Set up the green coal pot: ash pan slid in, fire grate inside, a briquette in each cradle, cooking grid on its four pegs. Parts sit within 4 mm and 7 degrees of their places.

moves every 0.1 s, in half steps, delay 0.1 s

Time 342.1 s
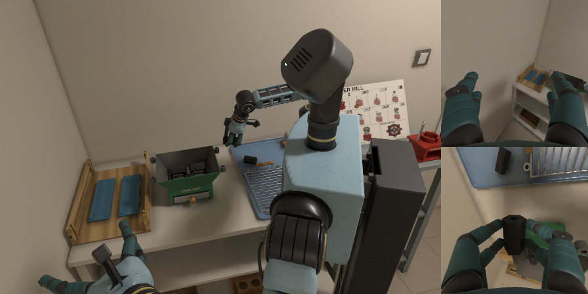C533 R496673530472591529505532405033t519475631i519524631m481524631r481475631e585615521 L441603331431521570570494571111t519566631i519434631m481434631r481566631e506662297

R378486428493494490500
R378494426487494485500e341500512 Le500502500
R378500428483494481500
R378500428477494477500
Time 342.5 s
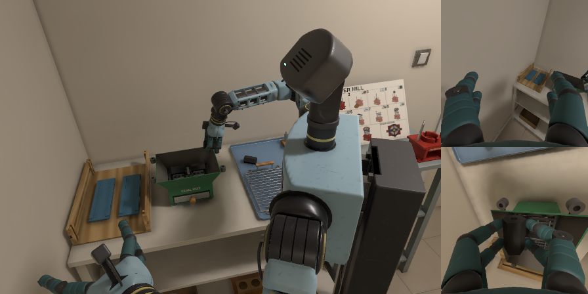C533 R475671518477594524510527404033t519475631i519524631m481524631r481475631e559616524 L441603332431521570570494571111t519566631i519434631m481434631r481566631e506662297

R379504430475494475500
R381508432471494472500
R397520439473494475500
R418536450477496481500
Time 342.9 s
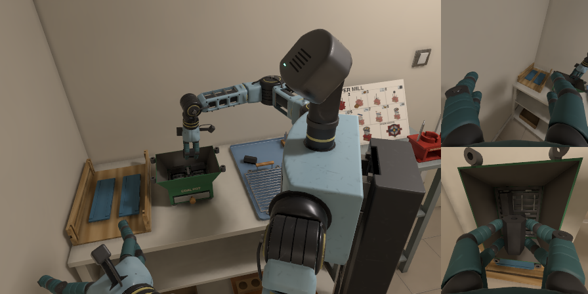C533 R455673507492599509516510402033t519475631i519524631m481524631r481475631e532616516 L441603331431521570570494571111t519566631i519434631m481434631r481566631e506662297

R446554465485496487500
R471570480
R490580493
R500580500
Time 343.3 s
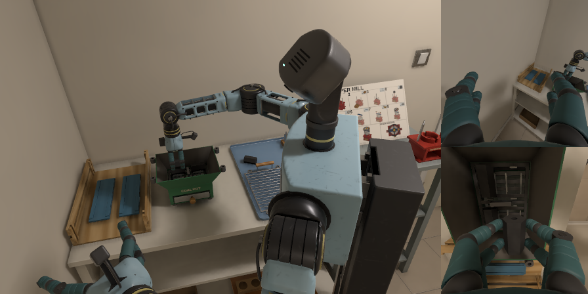C533 R446682501500600500518500402033t519475631i519524631m481524631r481475631e522621510 L441603331432521570570493571111t519566631i519434631m481434631r481566631e506662297

R502568502
R502550502
R502530500500500500500
hold
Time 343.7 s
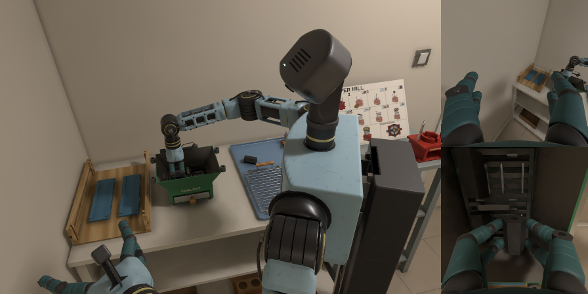C533 R446692501500600500519500402033t519475631i519524631m481524631r481475631e521625508 L441603331432521570570493571111t519566631i519434631m481434631r481566631e506662297

hold
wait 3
R504498502
hold
R504498502
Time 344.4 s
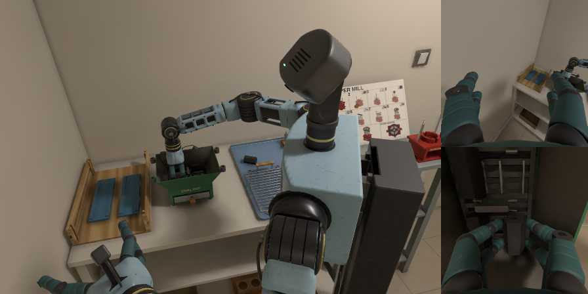C533 R446694501500600500519500402033t519475631i519524631m481524631r481475631e521625508 L441603331432521570570493571111t519566631i519434631m481434631r481566631e506662297

R504498502
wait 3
R502500500
R504502502502500502500
R504508502
R504512502504498504500
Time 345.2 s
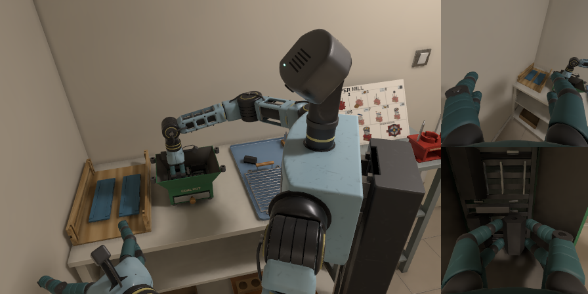C533 R446694502500600501519501402033t519475631i519524631m481524631r481475631e522625509 L441603331432521570570493571111t519566631i519434631m481434631r481566631e506662297

R504516502
R502518502
R504516502
R502512500
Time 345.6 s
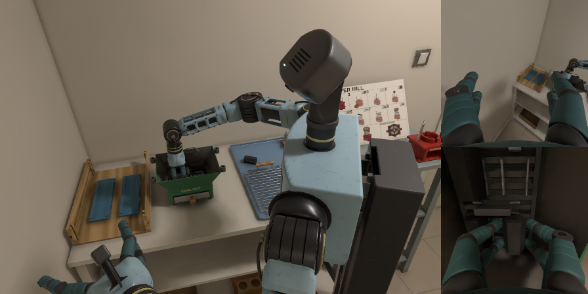C533 R446697502498600502519502402033t519475631i519524631m481524631r481475631e522626509 L441603331432521570570493571111t519566631i519434631m481434631r481566631e506662297

hold
hold
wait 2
Rt500502500i500497500m500497500r500504499
Rt500499500i500499500m500499500r500499500
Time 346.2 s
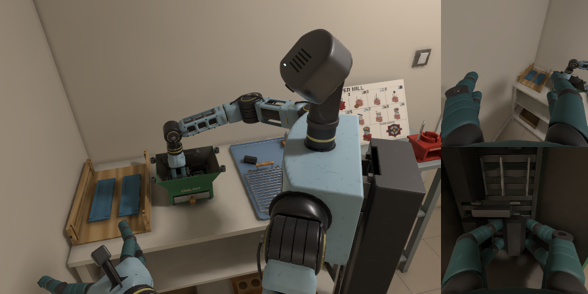C533 R446698502498600502519502402032t519475630i519524631m481524631r481475631e522627509 L441603331432521570570493571111t519566631i519434631m481434631r481566631e506662297

Rt500498500i500502500m500502500r500498500
Rt500498500i500502500m500502500r500498500
hold
hold
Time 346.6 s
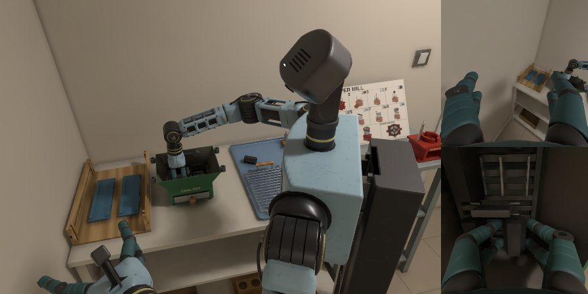C533 R446698502498600502519502402036t519473631i519526631m481526631r481473631e522627508 L441603331432521570570493571111t519566631i519434631m481434631r481566631e506662297

R504496500i500501500m500501500r500499500
R504490500i500502500m500502500
R502474500t500499500r500499500
R502452500
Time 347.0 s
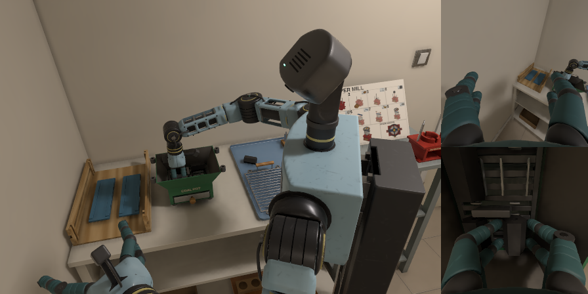C533 R446697502498600502520502402038t519473631i519527631m481527631r481473631e522626509 L441603331432521570570493571111t519566631i519434631m481434631r481566631e506662297

R504426502
R508404504502500502500
R519398511506504506500t500498500i500502500m500502500r500498500
R537406524509508511500
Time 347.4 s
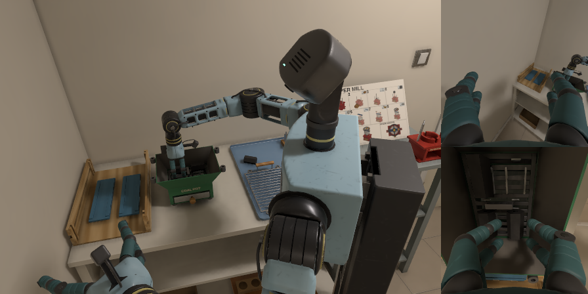C533 R447683502497600503519504402040t519472631i519528631m481528631r481472631e525621511 L441603331432521570570493571111t519566631i519434631m481434631r481566631e506662297

R560428541515512517500i500502500r500498500
R583452556519516523500
R603472569521520529500
R614484576520522531500
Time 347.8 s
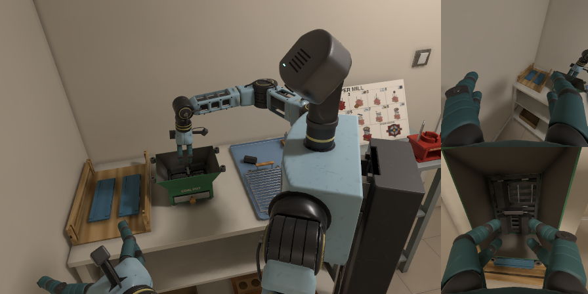C533 R458673511485598514510515402043t519471631i519530631m481529631r481470631e541617520 L441603331432521570570493571111t519566631i519434631m481434631r481566631e506662297

R620490580519524529500
R622494582513524525500
R622498584507526518500
R622504584499524512500
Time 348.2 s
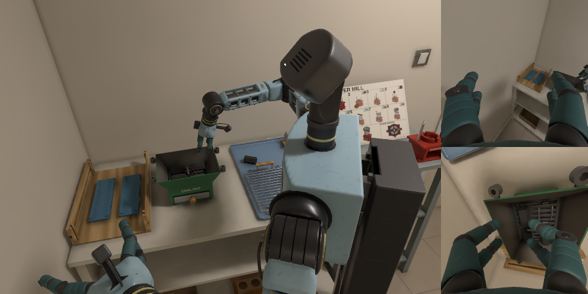C533 R477672525473593525493524403043t519471631i519530631m481529631r481470631e567617524 L441603331432521570570494571111t519566631i519434631m481434631r481566631e506662297

R620514584494524506500
R616530582488524499500
R608546580484522493500
R602564575481522487500
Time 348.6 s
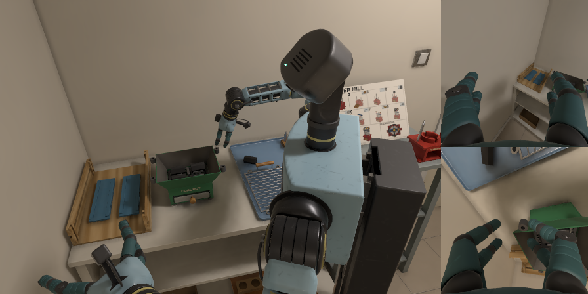C533 R496676538475594524480519404043t519471631i519530631m481529631r481470631e586615520 L441603331432521570570494571111t519566631i519434631m481434631r481566631e506662297

R596576573477520483500e531504490
R595586569475520481500
R591590567473520479500
R587592563475520477500
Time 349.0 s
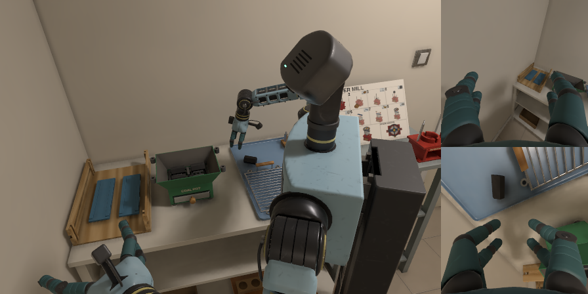C533 R512690550486598512470507405043t519471631i519530631m481529631r481470631e589616519 L441603331432521570570494571111t519566631i519434631m481434631r481566631e506662297

R575592556477516477500
R560588543483514481500
R541574528489510487500
R523556515494506492500
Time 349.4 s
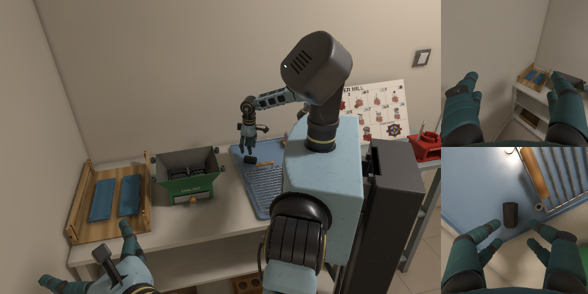C533 R523705558498600501462500407043t519471631i519530631m481529631r481470631e583618521 L441603332432521570570494571111t519566631i519434631m481434631r481566631e506662297

R512534505
hold
hold
hold
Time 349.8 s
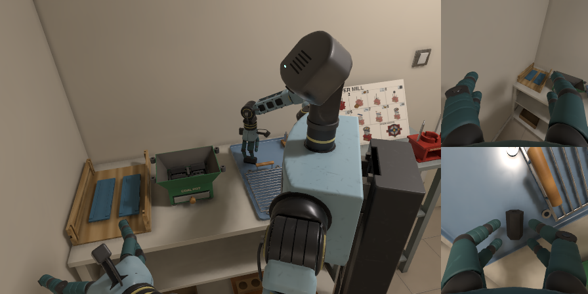C533 R524709558500600500462500408043t519471631i519530631m481529631r481470631e581619522 L441603332432521570570494571111t519566631i519434631m481434631r481566631e506662297

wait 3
R500498498
hold
hold
R500504498
R500510498
R500522498
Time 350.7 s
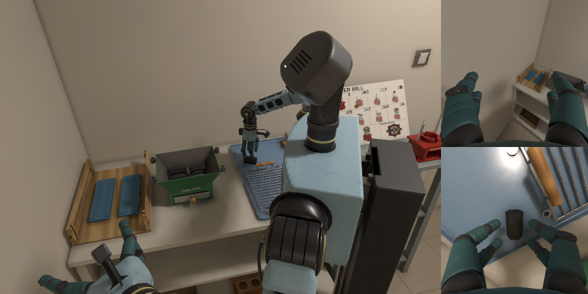C533 R524709558500600500462500408043t519471631i519530631m481529631r481470631e581619522 L441603332432521570570494571111t519566631i519434631m481434631r481566631e506662297

R500532498
R500540498
R502540498
R502534498
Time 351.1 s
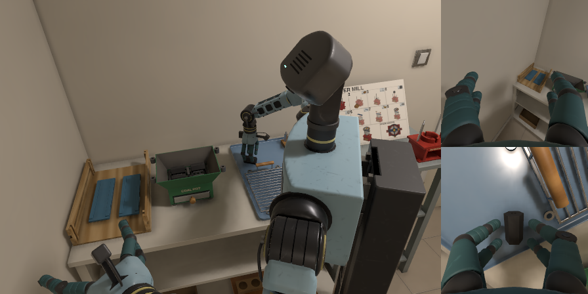C533 R523715558500600500461500408043t519471631i519530631m481529631r481470631e578621522 L441603332432521570570494571111t519566631i519434631m481434631r481566631e506662297

R502522498
R502512498
hold
hold
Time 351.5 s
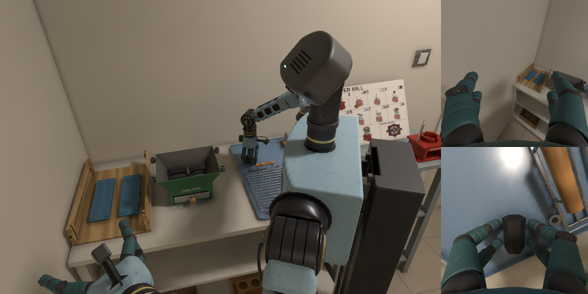C533 R524719558500600500462500408043t519471631i519530631m481529631r481470631e577622522 L441603332432521570570494571111t519566631i519434631m481434631r481566631e506662297

hold
Rt500511500i500488500m500489500r500512500
Rt500502500i500495499m500495499r500505499
Rt500502500i500497500m500497500r500503500
Rt500501499i500497499m500497499r500503499
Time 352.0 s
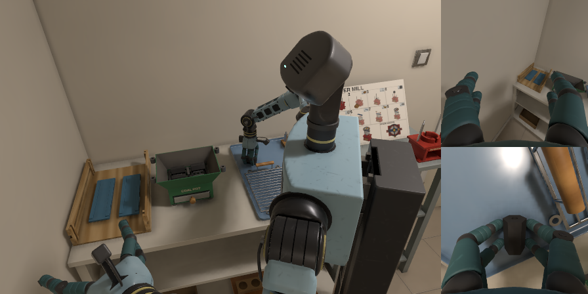C533 R524719558500600500462500408035t519474631i519526631m481525631r481475631e577622522 L441603332432521570570494571111t519566631i519434631m481434631r481566631e506662297

Rt500506499i500491498m500492498r500509498
Rt500506499i500490498m500491498r500510498
R502496498i500491498
R502490498
R502478498
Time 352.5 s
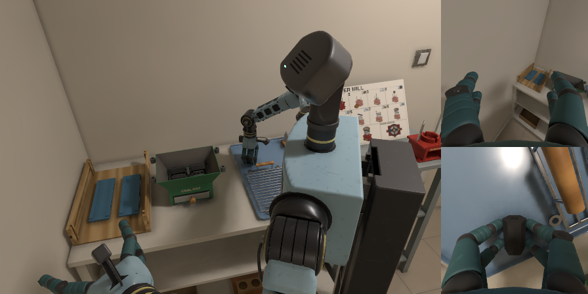C533 R524719558500600500462500408033t519476631i519524631m481524631r481476631e577622522 L441603332432521570570494571111t519566631i519434631m481434631r481566631e506662297

R500460498
R496440494502498502500
R489418485506496506500
R473400471511492511500
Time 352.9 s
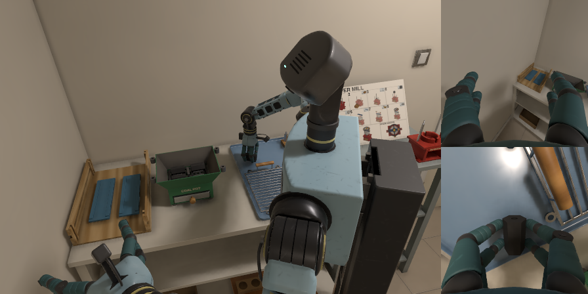C533 R523712558499600500462500407033t519476631i519524631m481524631r481476631e581619522 L441603332432521570570494571111t519566631i519434631m481434631r481566631e506662297

R458392456517486515500
R445388443521482517500
R435390433523480519500
R430394428523478517500
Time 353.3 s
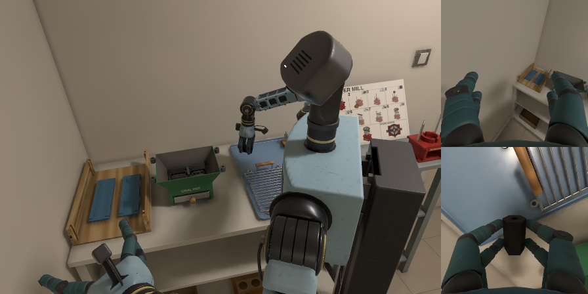C533 R516695551491599510469507405033t519476631i519524631m481524631r481476631e589615519 L441603332432521570570494571111t519566631i519434631m481434631r481566631e506662297

R426398424523478515500
R422408420519476511500
R416420416516476507500
R408440411510474501500
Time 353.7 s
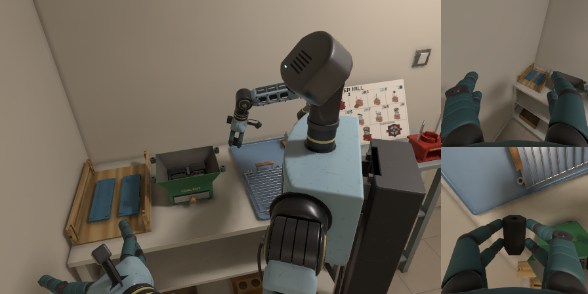C533 R503678539481596521480517403033t519476631i519524631m481524631r481476631e587615520 L441603331432521570570494571111t519566631i519434631m481434631r481566631e506662297

R401458407504472494500
R397478405497470488500
R397490405489470481500e361516517
R401500407481472477500e356512505
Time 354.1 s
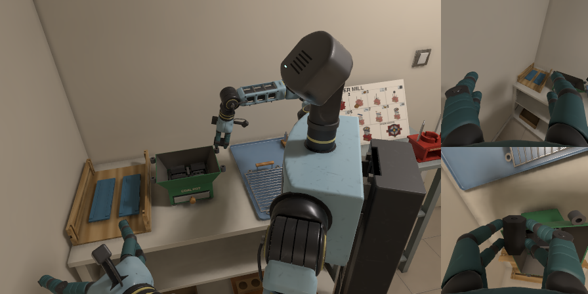C533 R486672524482596520497519402033t519476631i519524631m481524631r481476631e569618524 L441603331431521570570494571111t519566631i519434631m481434631r481566631e506662297

R406504411477472473500
R418514422477476475500
R435528437479480479500
R454548456485486485500
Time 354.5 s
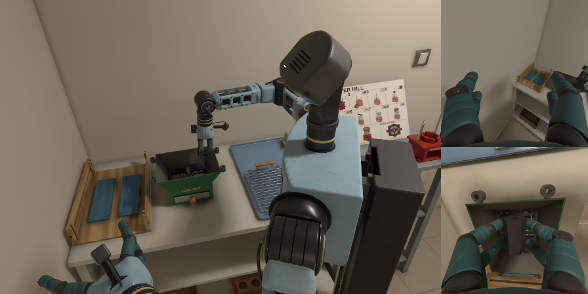C533 R471673510495600506513506401033t519476631i519524631m481524631r481476631e547620522 L441603331432521570570493571111t519566631i519434631m481434631r481566631e506662297

R475568475490492491500
R491580489
R500582498
R502572500
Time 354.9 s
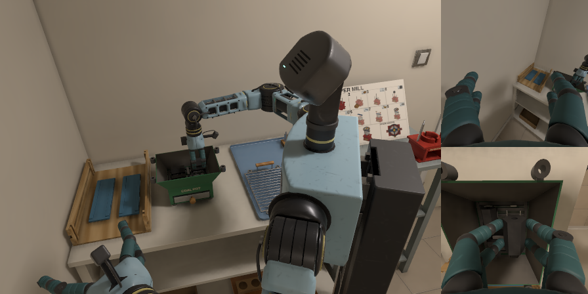C533 R466685505501600500518500402033t519476631i519524631m481524631r481476631e541625520 L441603331432521570570493571111t519566631i519434631m481434631r481566631e506662297

R502552500
R502532500
hold
hold
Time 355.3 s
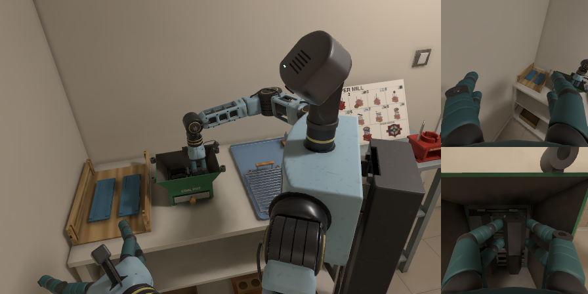C533 R466693505500600500518500402033t519476631i519524631m481524631r481476631e541627519 L441603331432521570570493571111t519566631i519434631m481434631r481566631e506662297

hold
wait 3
R504500500
hold
hold
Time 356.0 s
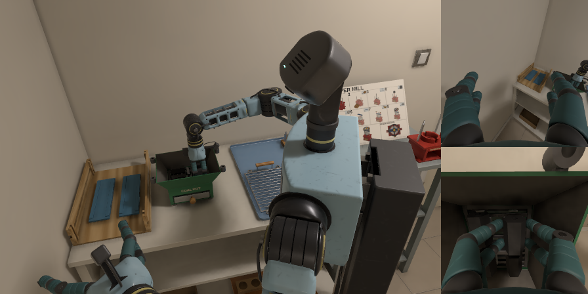C533 R467694505500600500518500402033t519476631i519524631m481524631r481476631e541627519 L441603331432521570570493571111t519566631i519434631m481434631r481566631e506662297

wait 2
R502502500
R504506502
R504510502500498498500
R504514502
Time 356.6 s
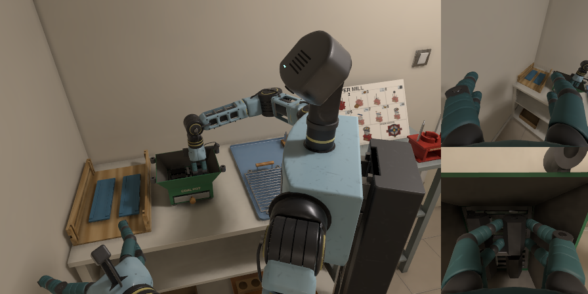C533 R467695505500600500519500402033t519476631i519524631m481524631r481476631e541627519 L441603331432521570570493571111t519566631i519434631m481434631r481566631e506662297

R502516500
R502514500502500500500
R502510500
hold
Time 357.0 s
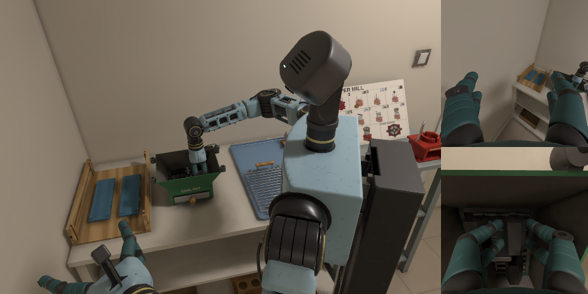C533 R467697506501600501519500402033t519476631i519524631m481524631r481476631e541628519 L441603331432521570570493571111t519566631i519434631m481434631r481566631e506662297

hold
hold
Rt500502500i500496499m500496499r500504499
Rt500499500i500501500m500501500r500501500
Rt500498500i500502500m500502500r500498500
Rt500498500i500502500m500502500r500498500
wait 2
R502496500i500501500m500501500r500499500
R502488500t500499500r500499500
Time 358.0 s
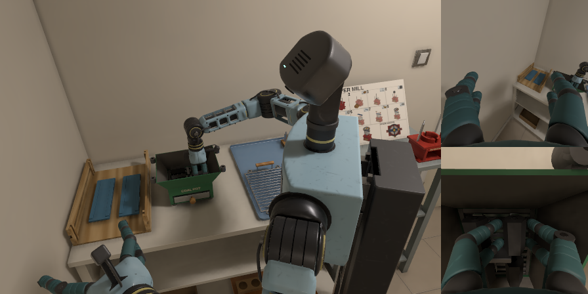C533 R467698506501600501519501402038t519473631i519527631m481527631r481473631e541628519 L441603331432521570570493571111t519566631i519434631m481434631r481566631e506662297

R502470500i500501500r500499500
R502444500
R504418502
R510398505502498500500
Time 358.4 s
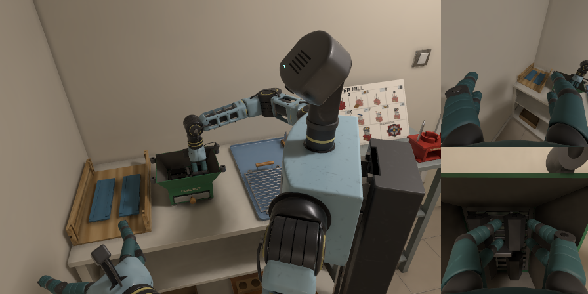C533 R467692506501600501519501402039t519472631i519528631m481527631r481473631e541626520 L441603331432521570570494571111t519566631i519434631m481434631r481566631e506662297

R525398515504492502500t500504500i500495500m500496500r500505500e527460513
R545416528510484505500
R568442546516474507500t500504500m500496500r500505500
R587468561522468509500t500503500i500494499m500495499r500506499
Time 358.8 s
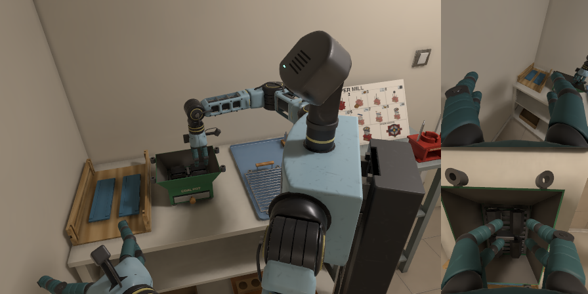C533 R471676509498600504524505403032t519476631i519524631m481524631r481476631e549620522 L441603331432521570570493571111t519566631i519434631m481434631r481566631e506663297

R601484569526464509500t500512497i500482494m500482495r500518494
R606492574528462507500t500503500i500494499m500495499r500506499
R610498576528460505500t500498501i500504501m500503501r500495501
R610506576528458503500i500509503m500508503
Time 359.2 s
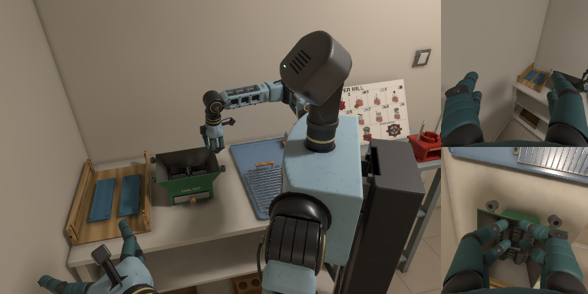C533 R487673520490598518543520412015t519482630i519514629m481515629r481487629e570618524 L441603331432521570570494571111t519566631i519434631m481434631r481566631e506662297

R612514578528458499500m500506502r500493502
R614520580528460497500
R616524582528460495500e619482452
R618528582526460491500
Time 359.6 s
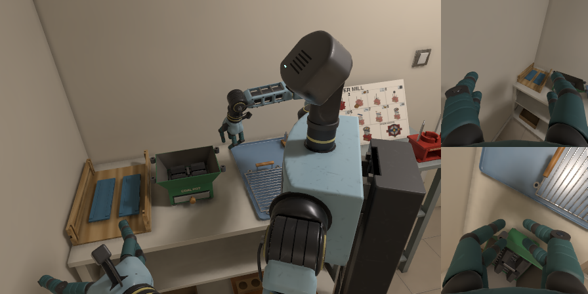C533 R505676534484594530562533429027t519478631i519521631m481521631r481478631e592614518 L441603331432521570570494571111t519566631i519434631m481434631r481566631e506662297

R620528582525460487500
R620528582523460485500
R618528584521460483500
R618530584517460481500
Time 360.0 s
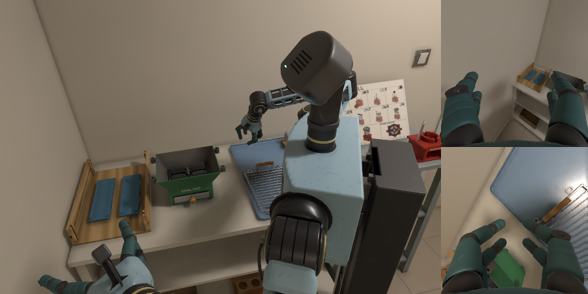C533 R524681548482590539578537450027t519478631i519522631m481522631r481478631e607610508 L441603331432521570570494571111t519566631i519434631m481434631r481566631e506662297

R618528584515462477500e540478460
R618528584513462475500e528482469
R618528586511462473500e517482479
R618528586510462470500e509486488
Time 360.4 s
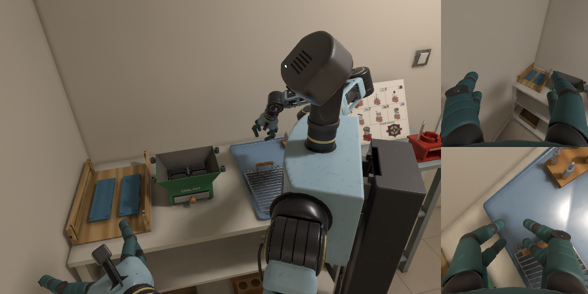C533 R543686562485589542591529472027t519478631i519522631m481522631r481478631e612606502 L441603331432521570570494571111t519566631i519434631m481434631r481566631e506662297

R618528586508462468500e500490498
R616528584506462468500e494496506
R610530580504464468500e487502513
R596534571501470472500
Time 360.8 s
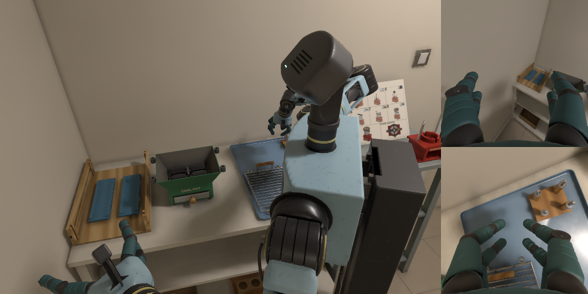C533 R563691576491590543599513493027t519478631i519522631m481522631r481478631e612605503 L441603331432521570570494571111t519566631i519434631m481434631r481566631e506662297

R575536554501476476500
R548532535501484484500
R525524517
hold
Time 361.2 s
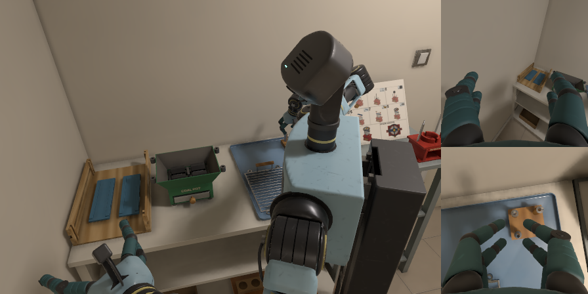C533 R575696585496591542600501507027t519478631i519522631m481522631r481478631e609607506 L441603332432521570570494571111t519566631i519434631m481434631r481566631e506662297

hold
hold
hold
hold
hold
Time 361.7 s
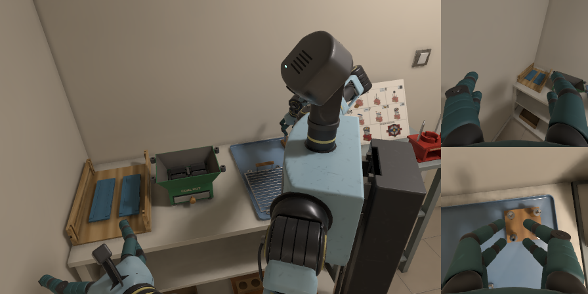C533 R576698586497591542600500507027t519478631i519522631m481522631r481478631e609607506 L441603332432521570570494571111t519566631i519434631m481434631r481566631e506662297

R498500498
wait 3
R500504500
R500512500
R500526500
